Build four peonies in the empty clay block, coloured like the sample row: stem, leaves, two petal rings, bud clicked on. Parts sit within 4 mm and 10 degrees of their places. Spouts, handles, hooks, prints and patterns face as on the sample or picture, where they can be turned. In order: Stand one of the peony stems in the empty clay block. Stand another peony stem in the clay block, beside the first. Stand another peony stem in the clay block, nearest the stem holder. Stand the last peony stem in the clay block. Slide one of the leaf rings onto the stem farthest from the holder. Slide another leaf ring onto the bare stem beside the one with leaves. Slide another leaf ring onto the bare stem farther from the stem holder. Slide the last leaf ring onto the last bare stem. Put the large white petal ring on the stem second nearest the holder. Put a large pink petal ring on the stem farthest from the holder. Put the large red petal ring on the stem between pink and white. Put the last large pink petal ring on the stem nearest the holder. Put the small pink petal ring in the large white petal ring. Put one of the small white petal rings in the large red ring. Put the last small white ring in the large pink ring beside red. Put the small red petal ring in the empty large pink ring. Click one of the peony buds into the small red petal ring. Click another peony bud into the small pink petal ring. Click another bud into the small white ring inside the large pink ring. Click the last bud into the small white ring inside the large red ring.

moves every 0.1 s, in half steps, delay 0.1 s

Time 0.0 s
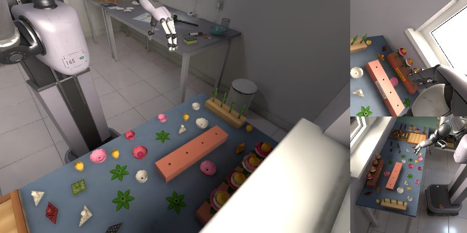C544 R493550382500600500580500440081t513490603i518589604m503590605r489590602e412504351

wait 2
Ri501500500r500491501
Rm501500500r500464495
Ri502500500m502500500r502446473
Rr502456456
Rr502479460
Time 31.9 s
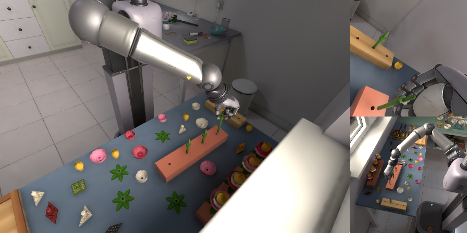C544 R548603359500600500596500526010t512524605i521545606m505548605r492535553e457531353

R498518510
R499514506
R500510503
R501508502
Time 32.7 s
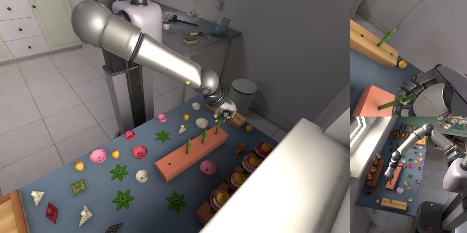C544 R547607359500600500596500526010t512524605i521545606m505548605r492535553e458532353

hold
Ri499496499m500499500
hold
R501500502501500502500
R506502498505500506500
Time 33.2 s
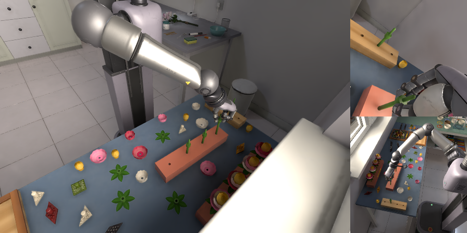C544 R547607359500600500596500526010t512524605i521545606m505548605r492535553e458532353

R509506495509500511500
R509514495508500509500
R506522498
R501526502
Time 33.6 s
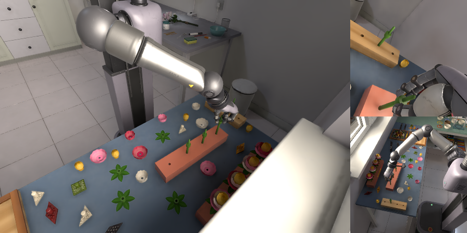C544 R548608359496600504596503526010t512524605i521545606m505548605r492535553e460534353

R500526503
R500520503498500501500
R501512502
R501504502
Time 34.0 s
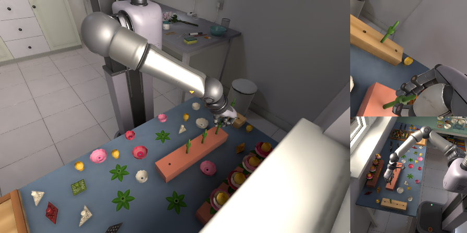C544 R548613359495600504596504527010t512524605i521545606m505548605r492535553e462537352

hold
hold
R500500503t501504499i499497499
R500502503t500501500i500499500m500499500
Rt500499500i500501500m500501500
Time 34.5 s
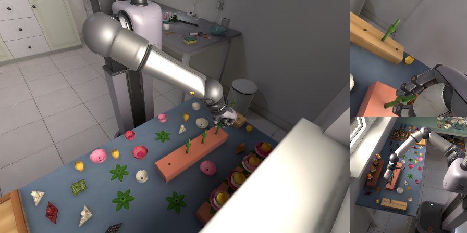C544 R548614359495600504596504526010t512524605i521545606m505548605r492535553e462537352

Rt500498500i500502500m500502500
R500498503t500497500i500504500m500504500
R501494502t500496500i500505500m500505500
R501478502t501489500i500516500m500513500r500500501
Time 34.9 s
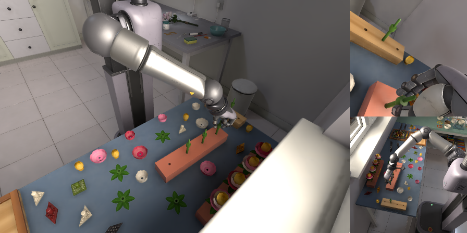C544 R548614359495600504596504527017t512521605i521549606m505551605r492535553e462537352

R501458502t501492500i500515499m500512500r500499502e486490499
R500444503t501496500i499512499e484484500
R501438507e488476504
R511440522r500500501
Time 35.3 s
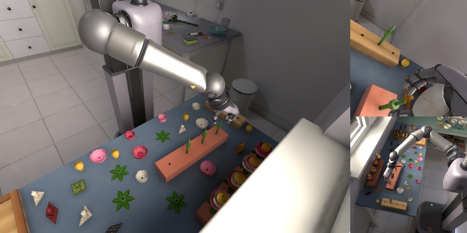C544 R548606359495600504596504526037t512514605i520563605m505563605r492534555e460534353

R527446545500498500500
R545458574499492498500
R560472598496488495500
R567484611496484493500
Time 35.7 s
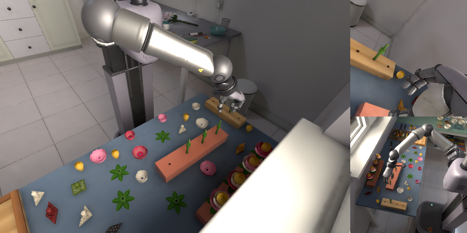C544 R555598369496600503595503530037t513515605i520564605m505563605r492534555e466529357

R568496615495484491500
R564506610496486493500
R558518600496490495500
R543528571497494497500
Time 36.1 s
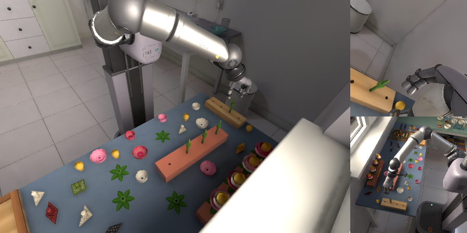C544 R565598386499600501593501537037t513515605i520564605m505563605r492534555e475527363

R524536542
R508528516
hold
hold
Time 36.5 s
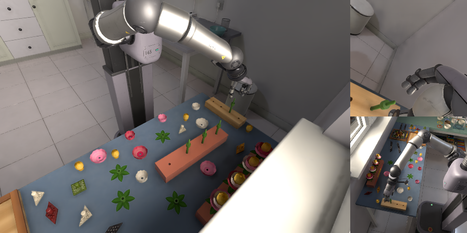C544 R569604393500600500592500539037t513515605i520564605m505563605r492534555e483528368

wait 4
R498500501
hold
hold
R498524501t500506500i500495500m500495500
R498548501
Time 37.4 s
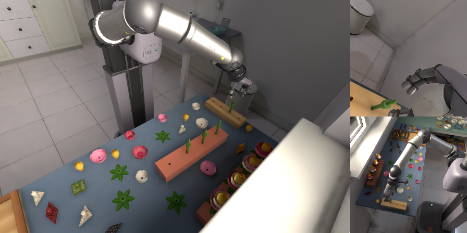C544 R569604393500600500592500539037t513515605i520564605m505563605r492534555e483528368

R498560501t500506500i500495500m500495500
R500556500t500506500i500495500m500495500
R500536500t500505500i500495500m500495500
Rt500505500i500495500m500495500
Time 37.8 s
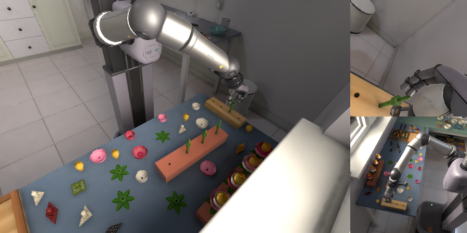C544 R569612392500600500592500539024t513521605i520558605m505558605r492534555e485532368

Rt500506500i500495500m500495500
Rt500506500i500495500m500495500
R500498503t500506500i500495500m500495500
R500496503t500502500m500494500
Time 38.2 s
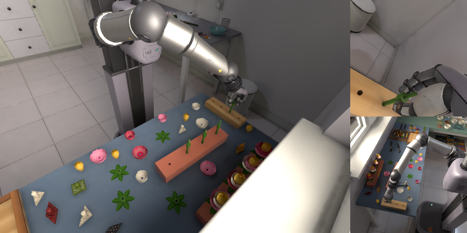C544 R569615392500600500592500539011t513528605i520552606m505551606r492534555e486533368

R500482503t500504498i499498499m500498499
R500468503t500505498r500500499e489492493
R500454500r500500498e485486494
R497450500
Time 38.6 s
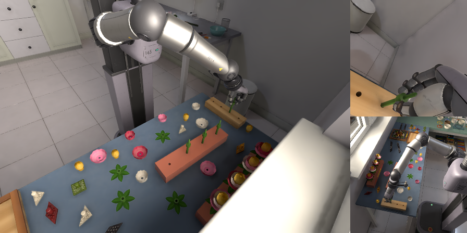C544 R569612393500600500592500539010t513528605i520551605m505550606r492534555e485532367

R491442492
R480436482
R459432459500504500500
R437436435500508500500
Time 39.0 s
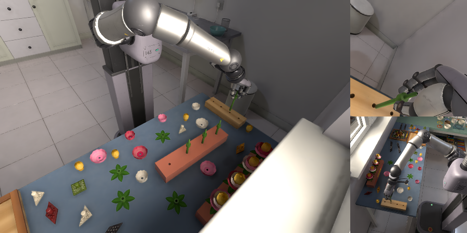C544 R567602390500600500592500539010t513528605i520551605m505550606r492534553e479527365

R419446419500518500500
R411456410500524500500
R408464407501526502500
R408468407501524502500
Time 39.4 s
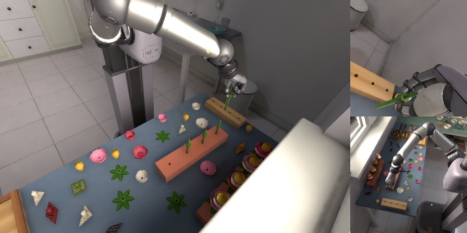C544 R554593376501600500596499529010t513528605i520551605m505550606r492534553e461520361

R408470407501522502500e393494476
R408470407498522501500e391502480
R407470405498522501500e393508486
R407470405498522501500
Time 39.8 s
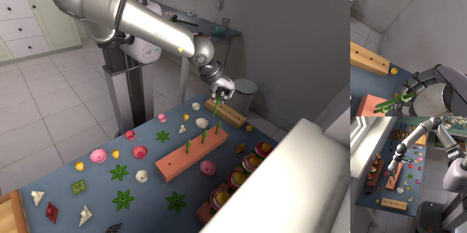C544 R538587360501600500599499515010t513528605i520551605m505550606r492534553e443519357

R408470407500520500500
R408472407500520500500
R408478407501524502500
R408488407500528503500
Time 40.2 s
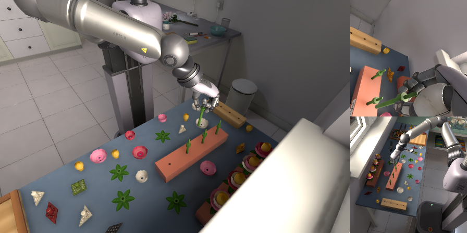C544 R524583345501600500600499504010t513528605i520551605m505550606r492534553e430522357

R414514413498526501500
R421542420498518501500
R439576438498510501500
R460594458e482550484
